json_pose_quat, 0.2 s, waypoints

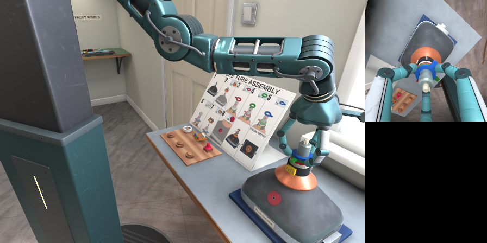R 112 -549 211, 0 0 -100, -81 58 0, 43, tips 0 -31 152, 25 14 153, -26 15 152. Base. Camera -409 -443 523, 83 33 -45, 37 -93 0
{"arm": {"position": [0.112, -0.549, 0.211], "rotation": [0.002, 0.457, -0.889, 0.000], "gripper": 0.043, "thumb": [0.000, -0.031, 0.152], "index": [0.025, 0.014, 0.153], "middle": [-0.026, 0.015, 0.152]}, "base": [0.000, 0.000, 0.000]}

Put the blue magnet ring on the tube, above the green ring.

{"arm": {"rotation": [0.002, 0.458, -0.889, -0.001], "gripper": 0.046, "thumb": [0.000, -0.032, 0.152], "index": [0.027, 0.015, 0.153], "middle": [-0.028, 0.016, 0.152]}}
